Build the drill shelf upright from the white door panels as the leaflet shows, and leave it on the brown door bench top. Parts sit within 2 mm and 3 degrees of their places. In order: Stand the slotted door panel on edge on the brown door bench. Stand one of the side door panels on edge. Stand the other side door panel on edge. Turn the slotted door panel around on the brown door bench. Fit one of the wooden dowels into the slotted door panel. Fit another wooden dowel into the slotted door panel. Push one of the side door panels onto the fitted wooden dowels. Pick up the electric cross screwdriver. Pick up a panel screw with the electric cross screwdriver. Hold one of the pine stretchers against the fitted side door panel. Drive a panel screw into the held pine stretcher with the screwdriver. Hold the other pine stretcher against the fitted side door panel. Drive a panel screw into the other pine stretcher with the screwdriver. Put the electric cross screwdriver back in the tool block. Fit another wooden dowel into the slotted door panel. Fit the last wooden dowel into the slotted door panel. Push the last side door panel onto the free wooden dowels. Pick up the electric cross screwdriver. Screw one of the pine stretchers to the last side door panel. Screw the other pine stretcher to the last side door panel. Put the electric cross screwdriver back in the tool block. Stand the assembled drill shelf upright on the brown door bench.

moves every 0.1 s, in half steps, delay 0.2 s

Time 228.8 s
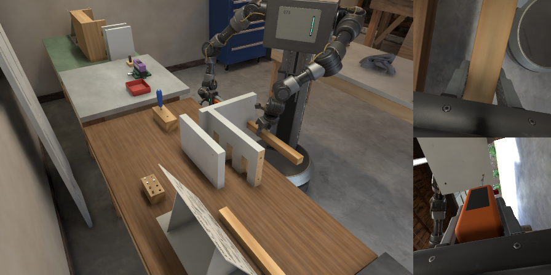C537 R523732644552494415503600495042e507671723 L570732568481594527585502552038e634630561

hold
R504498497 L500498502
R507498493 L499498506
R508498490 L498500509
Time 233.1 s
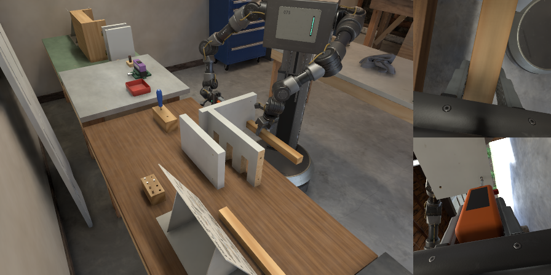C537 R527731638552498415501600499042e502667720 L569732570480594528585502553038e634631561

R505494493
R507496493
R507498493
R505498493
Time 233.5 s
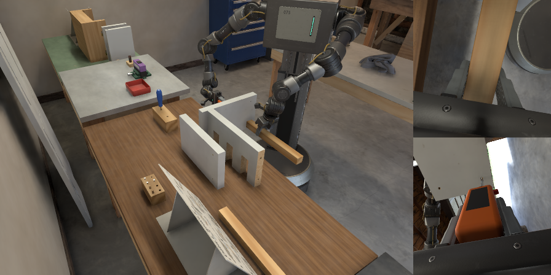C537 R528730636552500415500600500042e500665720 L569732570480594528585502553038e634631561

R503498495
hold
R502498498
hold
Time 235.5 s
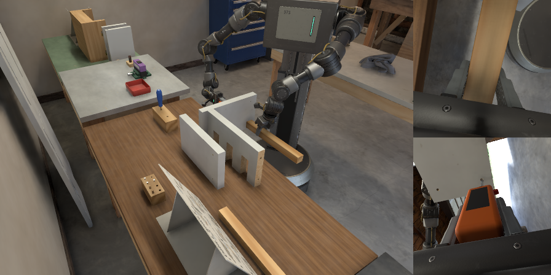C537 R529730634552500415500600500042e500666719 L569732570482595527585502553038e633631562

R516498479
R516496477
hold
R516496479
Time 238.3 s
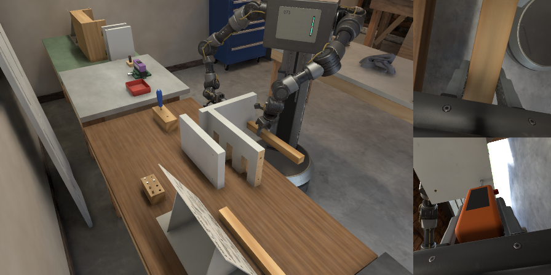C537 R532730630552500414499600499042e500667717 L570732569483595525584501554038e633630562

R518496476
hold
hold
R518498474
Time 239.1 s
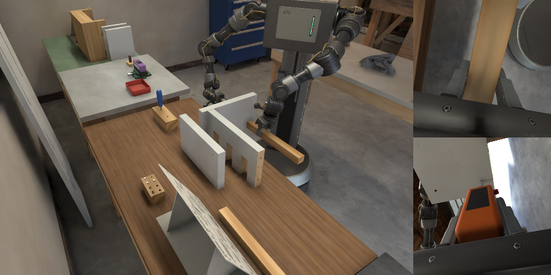C537 R532730630552500415499600499042e500667717 L570732569483595525584500554038e632630562

R518498474
hold
hold
hold
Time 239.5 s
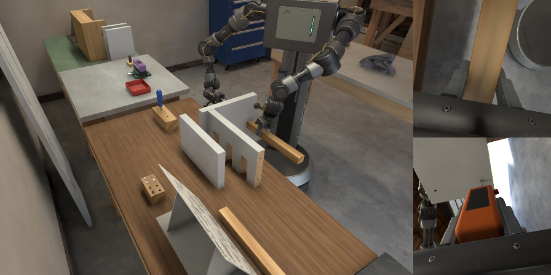C537 R532730630552500414499600499042e500667716 L570732569483595525584500554038e632630562

hold
hold
R518498474
hold
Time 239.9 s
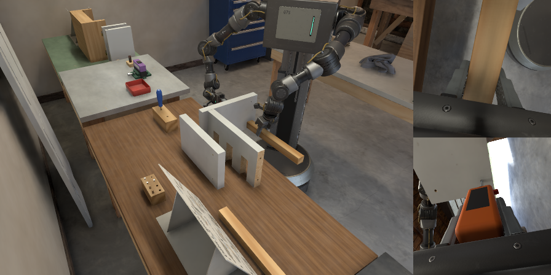C537 R532730630552500415499600499042e500667716 L570733569483595526585501553038e632630562

hold
hold
R514498477
R516498477
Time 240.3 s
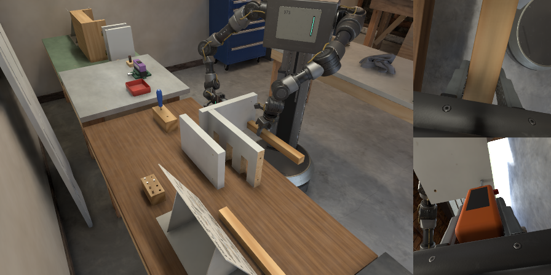C537 R532730629552500415499600499042e500667716 L570732569484595526584500554038e632630562

R516498477
hold
R516498475
hold
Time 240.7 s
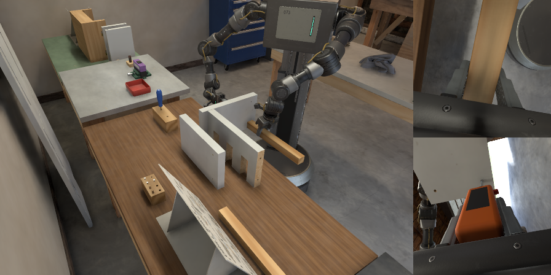C537 R533730629552500415498600499042e500667716 L570732569484595526584500554038e632630562

hold
hold
R518498474
hold
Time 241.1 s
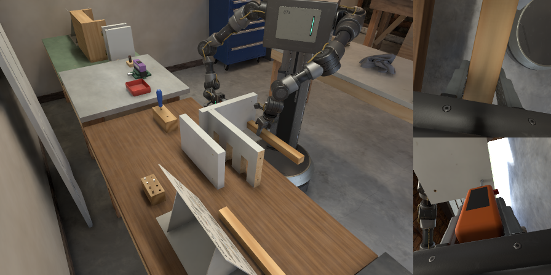C537 R533730629552500415499600499042e500667716 L570732569484595526585500553038e632630562

hold
hold
hold
hold
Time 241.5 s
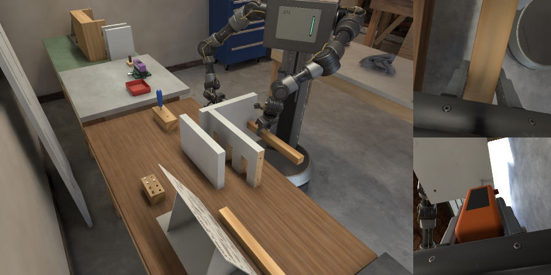C537 R533730629552500415498600499042e500667716 L570732569484595526585500553038e632630562

R518498474
hold
hold
hold
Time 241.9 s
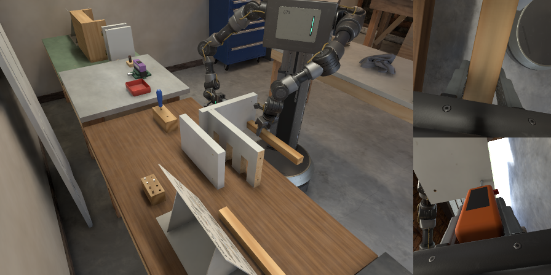C537 R533730629553500415498600498042e500667716 L570733569484595526585500553038e632630563

R518498474
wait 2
R516498477 L486496523
R514498479 L488496521
R511498484504502497500 L491496516
R508500490 L494496511
R502500498502500500500 L495496507
R496500509 L497496507
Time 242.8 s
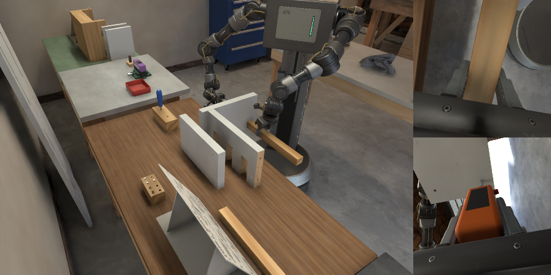C537 R533730628553499415498600498042e500667716 L569733569484595526585500552038e632630563

R488500523 L497496505
R480500534
R475498539
R476498537498500500500
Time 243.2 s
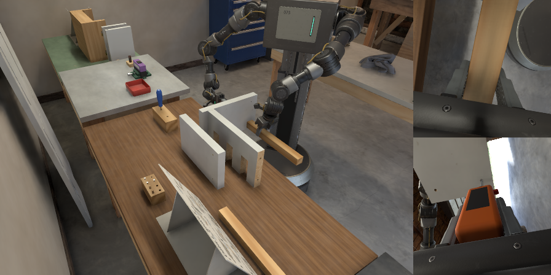C537 R531730631553500415498600499042e500667717 L569733569483595527585501552038e632630562

R485498529
R490498520
hold
hold
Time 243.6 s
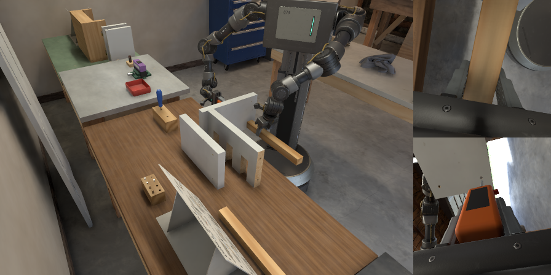C537 R527730638553500415498600499042e500665721 L569733569483595527585501552038e632630562

hold
R495484495500498502500 L498496502501498504500
R484466489501498506500 L498498502501498504517
R468440480504494509500 L498500500500498502500
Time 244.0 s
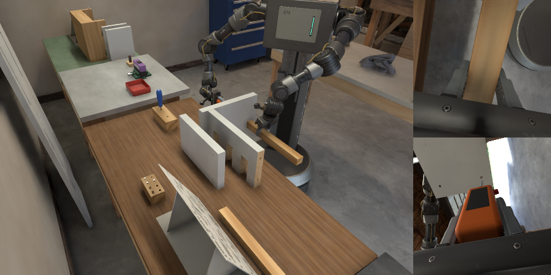C537 R526730638553500415498600499042e500665721 L569733569483595527585501552038e632630562

R458420471507492513500 L498500500500500502534
R446400461507490517500
R441390458508488519500
R441386456508486523500
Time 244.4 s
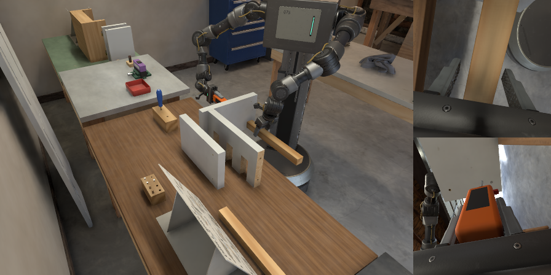C537 R521720635555506417492600502042e491653721 L569733569483595527585501552064e632631563

R448390461511484524500 L502498500
R459400465514482530500 L504486497
R472410471515478534500 L507472493
R487424476518476539500 L512450486
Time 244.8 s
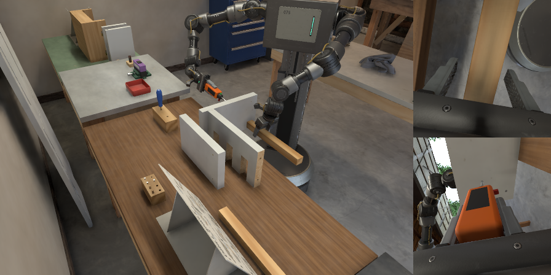C537 R508696625561523424474596508042e480630720 L569732569482595527585501552072e632631562

R498430480521474545500 L516430479
R501434482521470549500 L526410475
R500436480521470549500 L538404473
R497436472521470549500e482488424 L556404471498502502500e571422456
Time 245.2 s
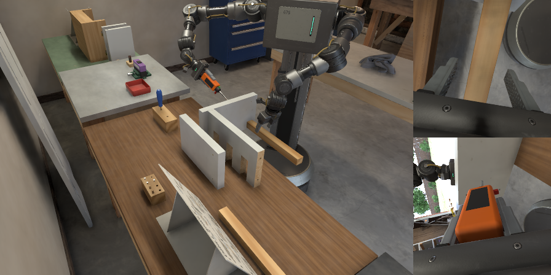C537 R506682621562550440446583514042e477616720 L571721566482595526585501552072e636624558

R491436465521470549500 L572408472497506505500e587424455
R488436456523472547500 L591416473495508507500e609426461
R488436447523472547500e491460353 L603420474493508507500
R494436436521472545500e502428347 L609422475494508509500
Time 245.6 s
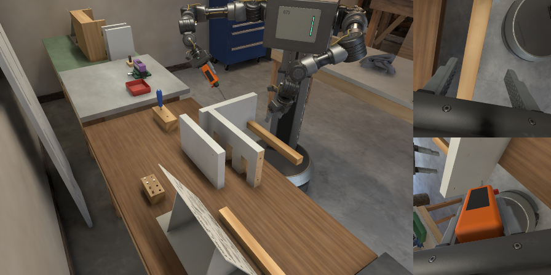C537 R504670616551578462419558511042e474613707 L583702560480595525586505550072e650609549

R500434423518474543500e520394346 L609422475496508509500
R509436407518478539500e539378342 L611422475496508509500
R516438393515482536500e563374339 L612422477493510507500
R525442383514482530500e587374345 L611422475493510507500
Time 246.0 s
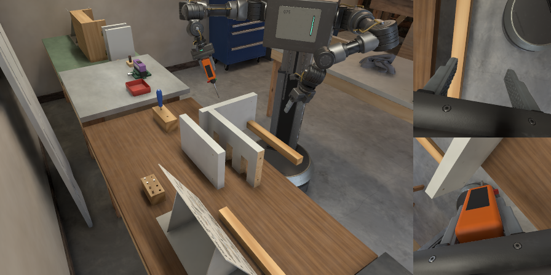C537 R502658603530594483405530501042e473601678 L604687555475594521588513546072e675596543

R530446376511484528500e614374348 L611422475493508507500
R529450383509486527500e629390364 L609422475495508507500
R527452395508488523500e636412381 L609422475495508507500
R520462421505490517500e617440409 L600430479495508507500
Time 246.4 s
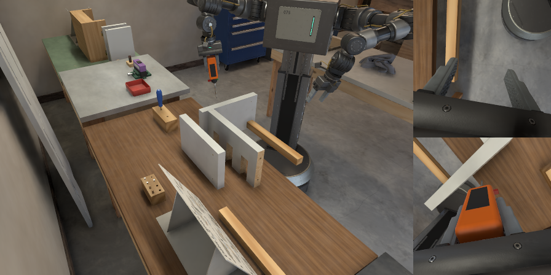C537 R506647580511599495401511491042e489576647 L626671549471594518590520540072e701585545

R512474445502494512500e587464441 L585438484495508507500
R505488471499496506500e547482469 L561454488497506505500
L539468493498504502500
R498498498 L520484496
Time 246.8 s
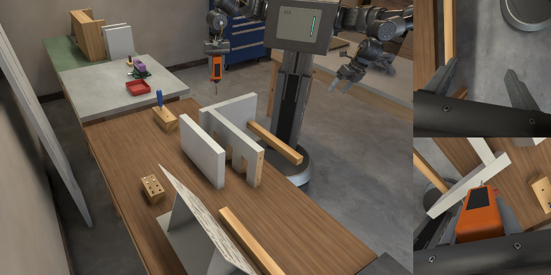C537 R510640566501600500401501486042e511563629 L645657545466593516590527534072e723579554

R500498500500500500500
R502498498
hold
hold
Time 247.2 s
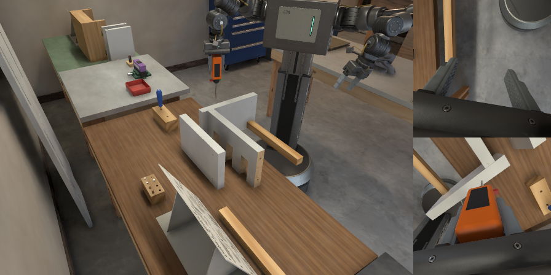C537 R509640565500600500401500485042e513562628 L648654544466593516590527533072e729579557

B502500501
B510500505
B521500511
L499504492500500500500 B531500517
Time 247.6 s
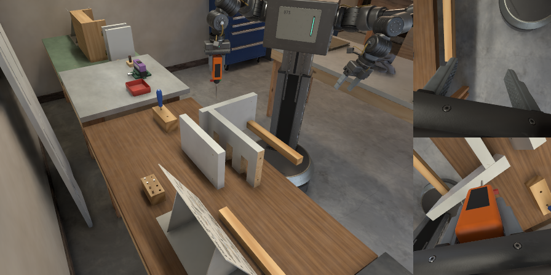C537 R510640564500600500401500485042e513562627 L649654543466593516590527533072e729579557

B541501522
L500504492 B548501526
B555501528
R502496502 B561502531
